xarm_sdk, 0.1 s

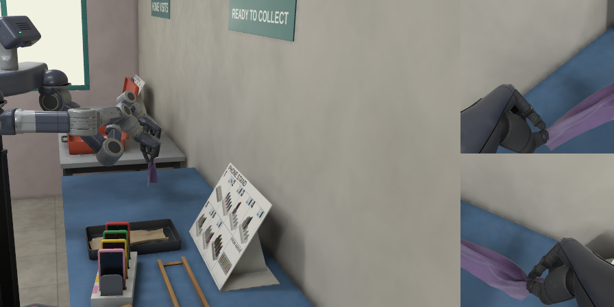R 463 269 194, -5 17 -98, 94 35 1, 0, tips 16 35 125, 20 50 125, 6 45 63, -10 43 56, -22 42 51. L 400 460 193, 6 -16 -98, -94 -34 0, 0, tips 15 -30 125, 18 -44 123, 7 -45 62, -10 -43 56, -22 -42 51. Base. Camera 1176 -1644 820, -19 94 -28, 98 21 4
right.set_servo_cartesian([462.8, 269.0, 194.2, 179.5, -10.0, 110.4])
right.set_gripper_position(0)
right.move_thumb(16.0, 35.0, 124.7)
right.move_index(19.6, 49.6, 125.3)
right.move_middle(6.5, 44.9, 62.8)
right.move_ring(-10.1, 43.4, 55.6)
right.move_little(-21.9, 41.8, 50.5)
left.set_servo_cartesian([399.6, 460.1, 193.3, 180.0, -10.0, -70.2])
left.set_gripper_position(0)
left.move_thumb(15.4, -29.8, 124.6)
left.move_index(17.8, -44.1, 123.2)
left.move_middle(6.5, -45.2, 62.5)
left.move_ring(-10.0, -43.1, 55.8)
left.move_little(-21.8, -41.7, 50.8)
base.move(0.0, 0.0, 0.0)

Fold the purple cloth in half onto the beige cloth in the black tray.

right.set_servo_cartesian([465.3, 248.3, 194.6, 179.9, -9.7, 106.9])
right.move_thumb(16.5, 50.6, 119.6)
right.move_index(19.9, 35.7, 119.1)
right.move_middle(6.5, 45.0, 62.9)
right.move_ring(-10.3, 43.7, 55.5)
right.move_little(-21.4, 41.3, 50.8)
left.set_servo_cartesian([413.3, 443.2, 194.6, 179.9, -10.0, -73.7])
left.move_thumb(16.5, -45.0, 120.5)
left.move_index(20.0, -34.2, 118.8)
left.move_middle(6.6, -44.4, 63.1)
left.move_ring(-10.4, -42.7, 55.8)
left.move_little(-21.4, -41.4, 51.0)
